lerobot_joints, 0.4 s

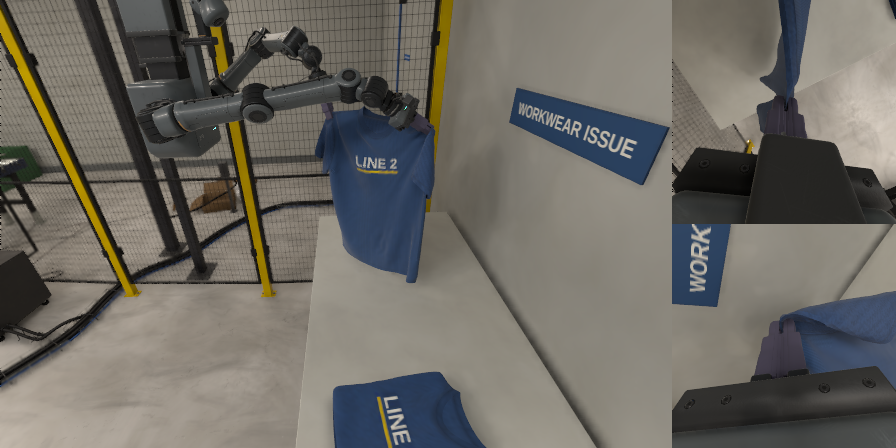R joints 103 5 -139 13 -24 30 10, 903 -257 1460, 82 11 -56, -41 -57 -71, 3. L joints 131 5 -114 76 -63 32 132, 585 -27 1467, 28 -20 -94, -57 -82 0, 3. Torso joints 663. Base. Camera 657 -1291 1713, -5 87 -49, 100 3 -5
{"right_j1.pos": 102.6, "right_j2.pos": 5.1, "right_j3.pos": -139.0, "right_j4.pos": 12.6, "right_j5.pos": -24.1, "right_j6.pos": 29.7, "right_j7.pos": 10.1, "right_grip.pos": 3, "left_j1.pos": 130.8, "left_j2.pos": 5.4, "left_j3.pos": -113.9, "left_j4.pos": 75.7, "left_j5.pos": -62.7, "left_j6.pos": 32.1, "left_j7.pos": 132.0, "left_grip.pos": 3, "t1.pos": 662.6, "forward.pos": 0.0, "left.pos": 0.0, "turn_left.pos": 0.0}

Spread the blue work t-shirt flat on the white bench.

{"right_j1.pos": 102.5, "right_j2.pos": 5.1, "right_j3.pos": -138.9, "right_j4.pos": 12.5, "right_j5.pos": -23.9, "right_j6.pos": 29.7, "right_j7.pos": 10.2, "right_grip.pos": 0, "left_j1.pos": 130.8, "left_j2.pos": 5.4, "left_j3.pos": -114.0, "left_j4.pos": 75.7, "left_j5.pos": -62.8, "left_j6.pos": 32.2, "left_j7.pos": 132.0, "left_grip.pos": 0, "t1.pos": 662.6, "forward.pos": -0.2, "left.pos": 6.1, "turn_left.pos": 1.6}
